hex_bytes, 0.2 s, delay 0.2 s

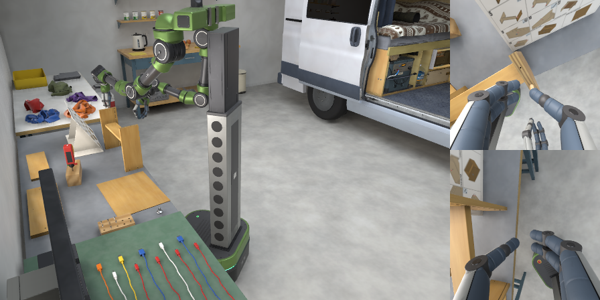R -579 833 2285, -28 96 3, 76 21 61, 17, tips 0 -18 145, 12 17 147, -12 17 146. L -763 734 2237, -1 100 2, 2 -2 100, 15, tips 0 16 144, 12 -16 146, -12 -16 147. Base. Camera 1045, 0 43 90, 100 1 0

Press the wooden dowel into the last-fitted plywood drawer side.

800800800800800800DBE8008008008008008008008008007FD802844800800800D8380080D808800800800800800800800800800
